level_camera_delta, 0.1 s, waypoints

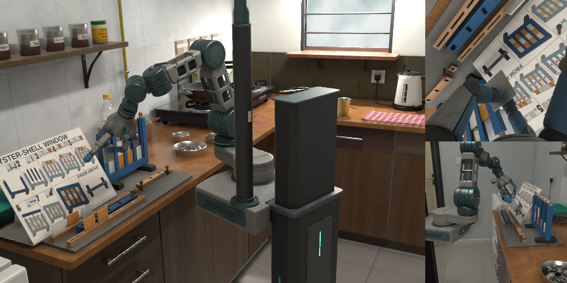R -369 511 1556, -44 86 24, -76 -50 41, 0, tips 0 6 148, 126 0 136, 0 20 158, -127 0 135. Base. Camera 1548, -1 30 95, 100 4 0

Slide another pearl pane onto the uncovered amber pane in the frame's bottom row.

R523468599500501500500t500501499i499500501m500493497 B500500500
